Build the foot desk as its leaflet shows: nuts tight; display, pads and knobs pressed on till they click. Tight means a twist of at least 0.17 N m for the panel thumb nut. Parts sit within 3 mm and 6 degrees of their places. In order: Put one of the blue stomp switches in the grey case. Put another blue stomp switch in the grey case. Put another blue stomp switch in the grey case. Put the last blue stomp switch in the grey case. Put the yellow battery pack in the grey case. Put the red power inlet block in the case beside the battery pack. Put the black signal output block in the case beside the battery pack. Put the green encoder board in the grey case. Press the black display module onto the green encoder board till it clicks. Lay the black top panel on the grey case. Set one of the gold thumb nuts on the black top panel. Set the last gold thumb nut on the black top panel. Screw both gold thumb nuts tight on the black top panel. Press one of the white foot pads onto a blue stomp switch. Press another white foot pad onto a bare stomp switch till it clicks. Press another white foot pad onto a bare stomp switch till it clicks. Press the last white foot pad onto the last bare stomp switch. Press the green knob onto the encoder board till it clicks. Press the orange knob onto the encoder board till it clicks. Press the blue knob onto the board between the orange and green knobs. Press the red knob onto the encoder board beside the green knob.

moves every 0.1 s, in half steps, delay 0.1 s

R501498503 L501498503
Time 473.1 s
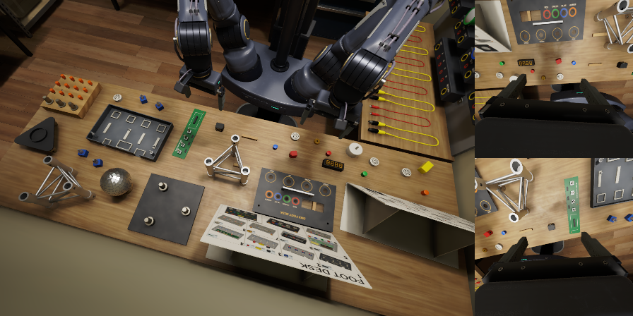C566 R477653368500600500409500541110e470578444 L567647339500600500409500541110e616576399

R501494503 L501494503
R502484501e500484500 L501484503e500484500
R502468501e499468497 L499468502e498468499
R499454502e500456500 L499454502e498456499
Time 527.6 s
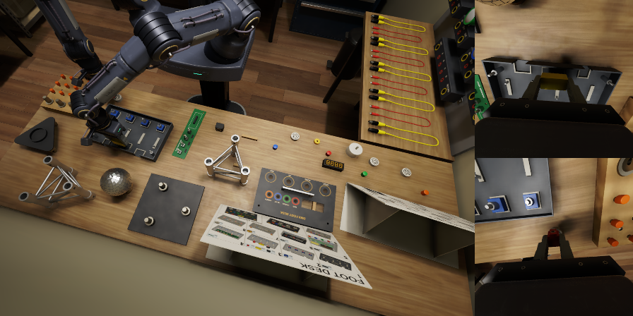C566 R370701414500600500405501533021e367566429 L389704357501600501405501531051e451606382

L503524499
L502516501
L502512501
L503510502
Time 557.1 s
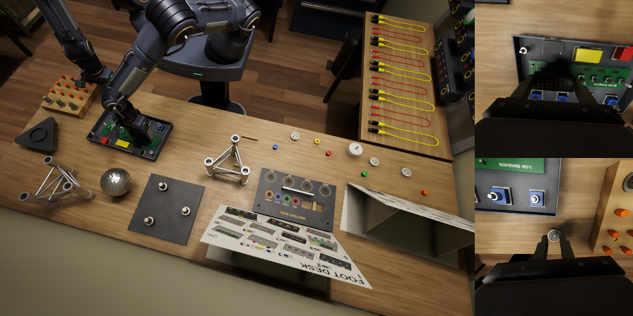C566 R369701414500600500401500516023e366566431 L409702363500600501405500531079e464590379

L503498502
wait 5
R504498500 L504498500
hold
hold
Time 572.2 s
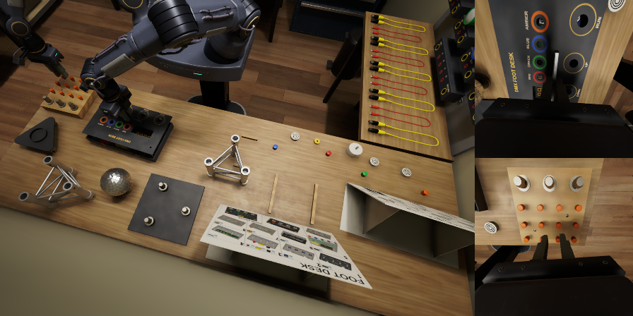C566 R321689427500600500401500516023e352566461 L396692377500600500531500595008e464593378

L493506505
L499500502500502500500
hold
hold
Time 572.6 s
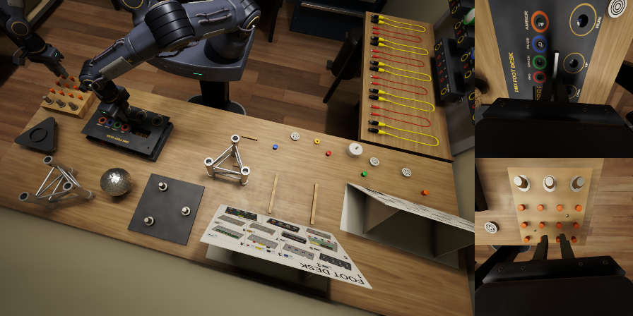C566 R321689427500600500401500516023e352566461 L395694378500600500532500595008e462594378

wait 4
R504496500 L506496501
L507496499
hold
R503498502
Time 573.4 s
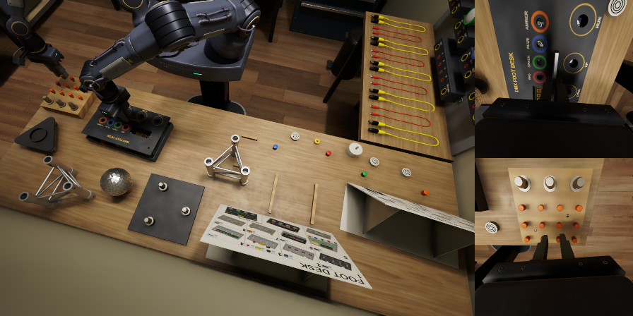C566 R322689427500600500401500516023e352566461 L396694377500600500532500595008e463594378

hold
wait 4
L500510500499498502500
L499520497
L499520497
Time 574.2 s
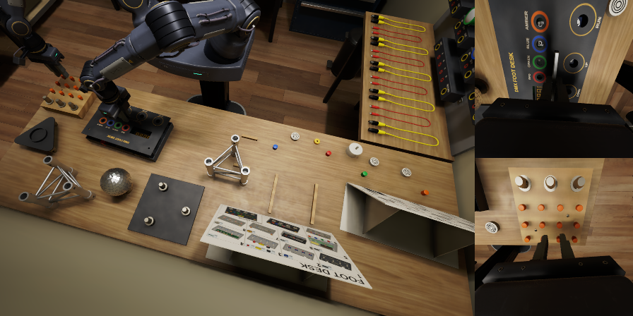C566 R322689427500600500401500516023e352566461 L396696377500600500532500595008e462596377

L501508498
L502504501
L502502501
L502500501
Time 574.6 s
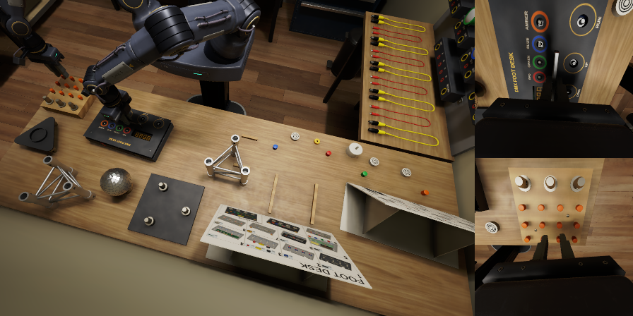C566 R322689427500600500401500516023e352566461 L395698377500600500531500595008e461597377

hold
hold
L502500501
L502504501
L502506501
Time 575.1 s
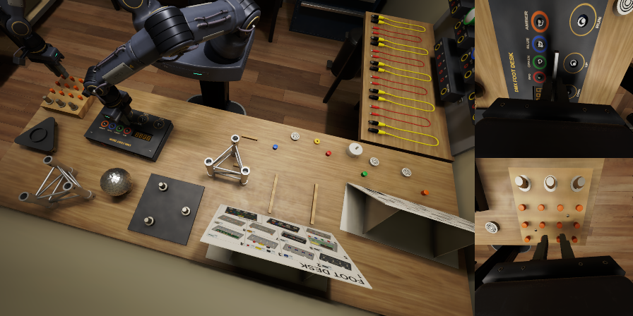C566 R322689427500600500401500516023e352566461 L395699377500600500531500595008e461598377

L502506501
L502506501
L503506502
hold
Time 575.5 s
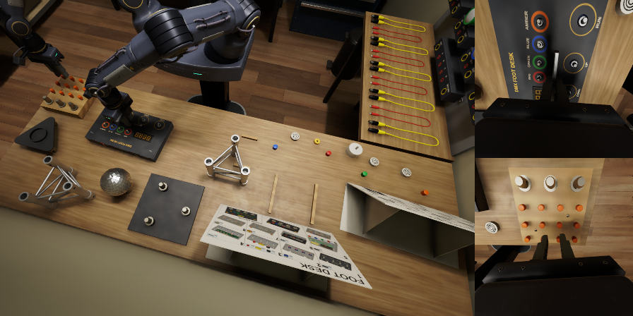C566 R322689427500600500401500516023e352566461 L395701377500600500531500595008e460599377

hold
hold
R502498501500500500522 L502500501500500500514
hold
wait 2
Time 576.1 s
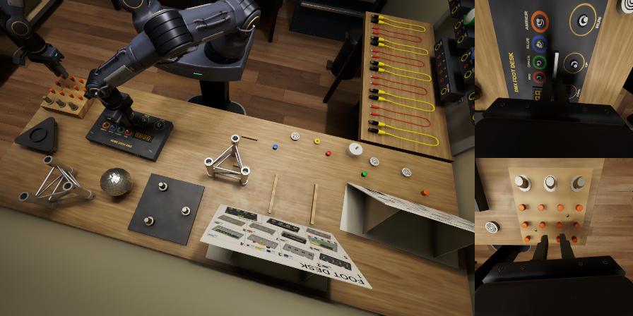C566 R322689427500600500401500516037e352566461 L395702377500600500531500595016e460599377

hold
hold
R517500498499498502500 L503484502
R539502492499494502500 L503460502
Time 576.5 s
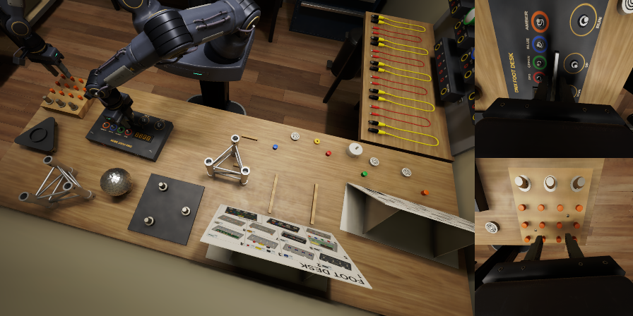C566 R323689427500600500401500516045e352566460 L395701377500600500531500595022e461598377

R566502484500490500500 L513434498500494500500
R591504477500488500500 L530416496500486500500
R611506473500486500500 L562422491500472500500
R619506473502484501500 L599454487500454500500e581436495
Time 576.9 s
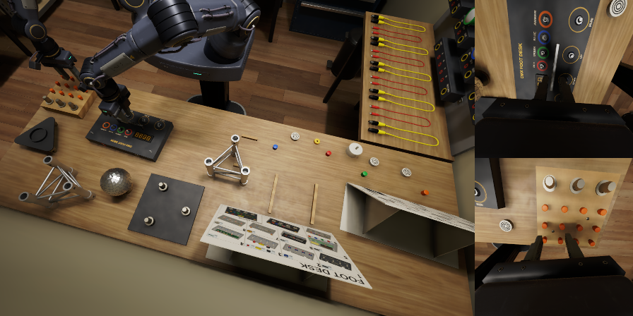C566 R339691422500600500400500508045e356563456 L401686376500600500522500598022e469587378

R625506469500484500500e525492455 L623476482500442500500e592440495
R626508468500482500500e528494447 L633486480500438500500
R625508469500482500500 L632486482500438500500
R624508471500484500500 L632486482502438501500
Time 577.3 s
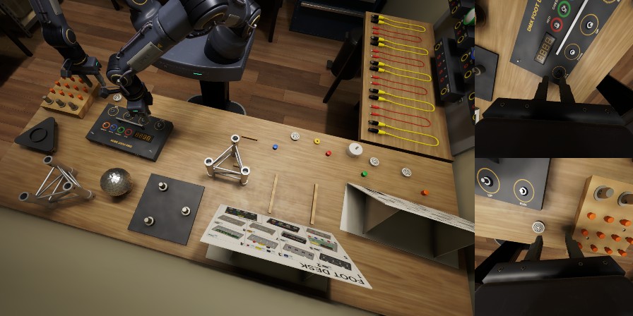C566 R365692415499600500400499495045e363561444 L427683371500600499479501598022e488574379

R622508470500484500500 L632486482503438499500
R622508470501484498500 L629486483501440498500
R625508469501482498500 L632486482501438498500
R625508469498482499500 L630486481500438500500
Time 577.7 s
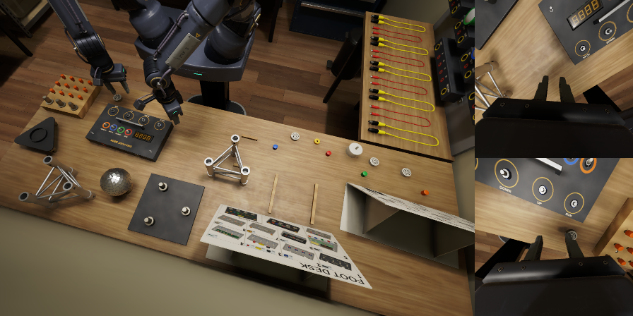C566 R390694409500600501401500483045e376561428 L454680367500600500439500579022e506565385

R623508468498484499500 L630488481500440500500
R623508468500484500500 L632486482501438498500
R621508469500484500500e577518449 L627486482501440498500
R620508471500482500500 L624486483500440500500
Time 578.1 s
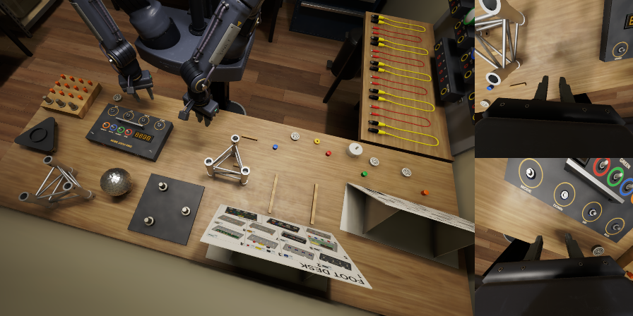C566 R415696402499600500404499472045e395563415 L480677363500600500411500546022e521559394

R623510468499482497500 L630486481500438500500
R620508471499482497500 L626488484501440498500
R621508469498482499500 L626500484501440498500
R620508471500484500500 L620518482501444498500
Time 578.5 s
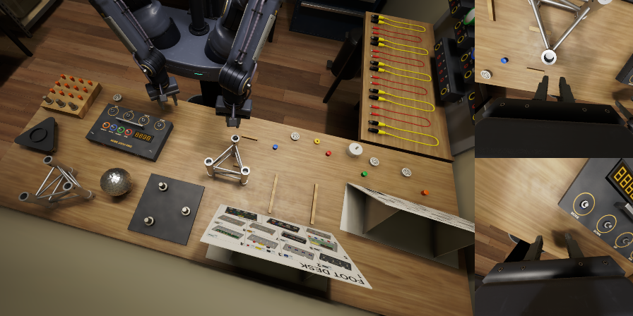C566 R440698395499600500409499459045e410569407 L507676359499600500400499503022e531556402

R621508469500484500500 L618538481498444499500e535522487
R618508470500484500500 L612554485498446499500
R617508472498482499500 L608560487501448498500
R606508475499484497500e551544478 L596556488501454498500
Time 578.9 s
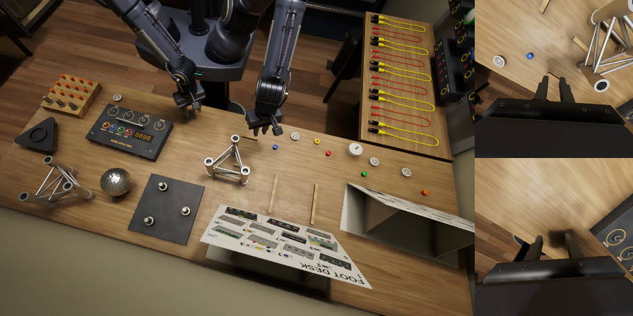C566 R465700388499600500414499449045e424577402 L531686355499600501406500465022e538562398

R588506478499488497500e540542481 L582546489498460499500
R569504484500490500500 L564536492498468499500
R548502488498492499500 L546524496498478499500
R529500493 L524514498498488499500
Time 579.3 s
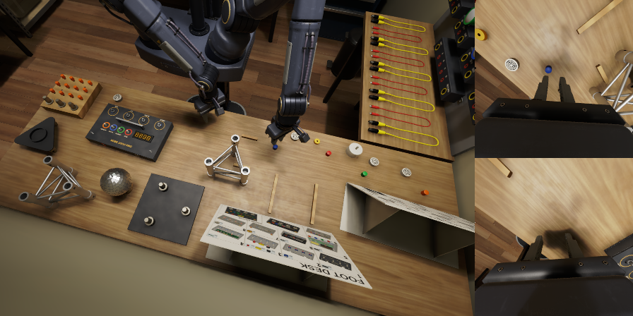C566 R480701384499600501418499443045e430583399 L544694353499600501417500445022e542567394

R513500498 L512506500500494500500
hold
R499500502500498500500
R499498502
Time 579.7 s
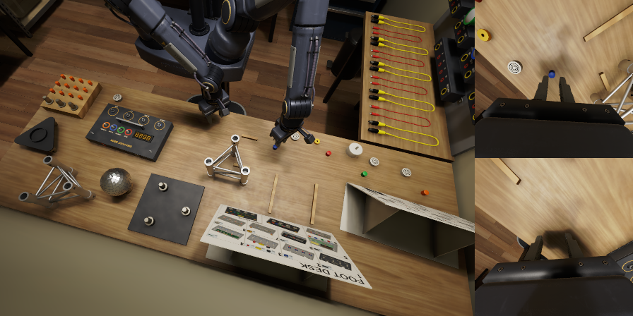C566 R483702383500600500419500442045e433585399 L547695352499600500419500441022e544569392

R499498502500500500500
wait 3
R495500502 L495498502
R494500503 L494498503
hold
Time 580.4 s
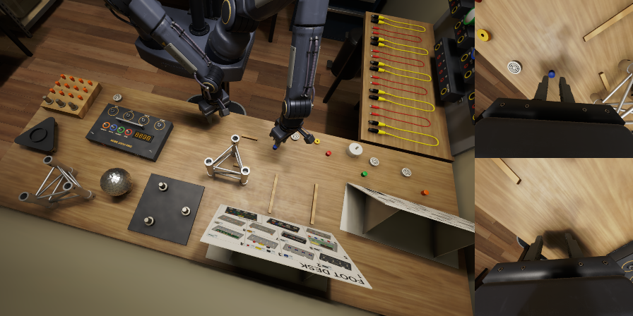C566 R483702383499600500419500442045e432585399 L547695352499600500419500441022e543569392

hold
hold
B500501500
B500507500
B499516500
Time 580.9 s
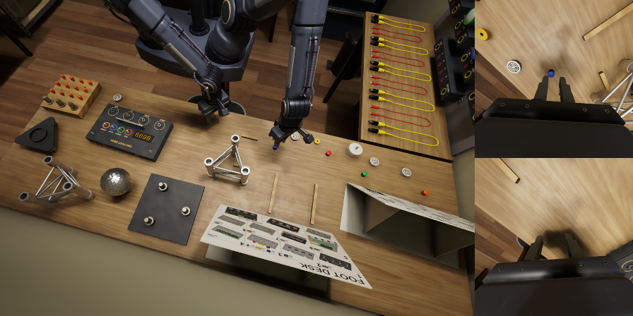C566 R483702383500600500419500442045e433585399 L547695352500600500419500441022e544569392

B498526500
B497535500
B496544500
B496550500
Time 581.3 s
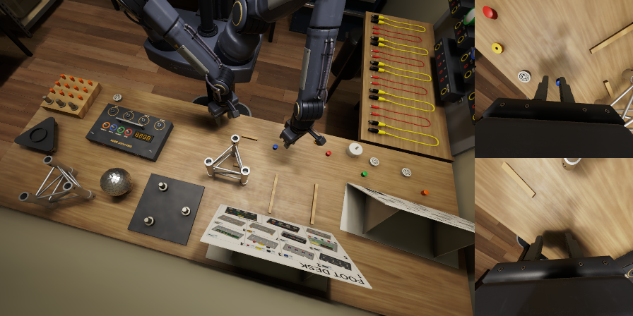C566 R496702381500600500419500442045e447585396 L561695349500600500419500441022e558569389

B496557500
B495562500
B495568500
B494571500
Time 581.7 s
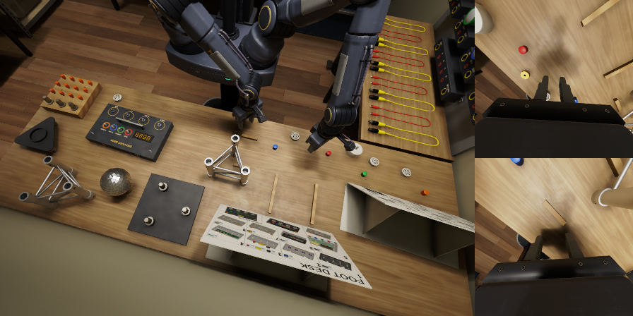C566 R521702376500600500419500442045e472585391 L586695345500600500419500441022e583569385

B494572501
B494574501
R499498502 B495572500
B495570500
